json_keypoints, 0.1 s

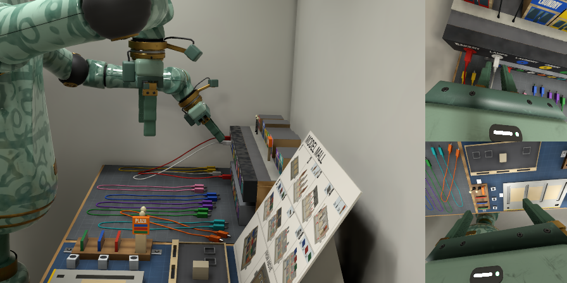R 325 -177 299, 0 0 -100, 0 -100 0, 110. L 593 444 129, 64 -9 -76, -15 -99 -1, 22. Base. Camera 222 -1349 539, 19 96 -23, 98 -18 3
{"right": {"points": [325.4, -177.3, 418.8, 325.1, -112.3, 298.8, 325.1, -242.3, 298.8]}, "left": {"points": [516.2, 454.8, 220.7, 590.2, 423.0, 129.2, 596.5, 464.3, 129.5]}, "base": [0.0, 0.0, 0.000]}

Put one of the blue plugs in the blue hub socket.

{"right": {"points": [325.0, -177.1, 418.9, 324.8, -112.1, 298.9, 324.9, -242.1, 298.8]}, "left": {"points": [487.5, 439.5, 232.3, 561.2, 407.5, 140.7, 567.6, 448.8, 141.0]}, "base": [0.1, 0.0, -0.001]}
